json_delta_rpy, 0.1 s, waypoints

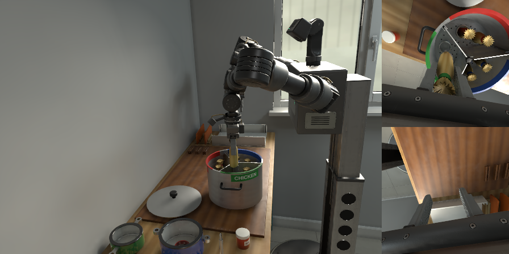R 420 -169 314, 0 0 -100, 100 0 0, 54. L 394 306 269, 0 0 -100, 10 -100 0, 32. Base. Camera 298 1315 709, 25 -92 -31, -97 -23 -9

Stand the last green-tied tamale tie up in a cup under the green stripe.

{"right": {"position": {"x": -0.2, "y": 0.5, "z": -0.1}, "rotation": {"roll": 0.5, "pitch": 0.0, "yaw": 0.0}}, "left": {"position": {"x": 0.9, "y": 0.9, "z": -25.6}, "rotation": {"roll": -0.2, "pitch": 0.1, "yaw": 0.0}, "grip": 0.22}}
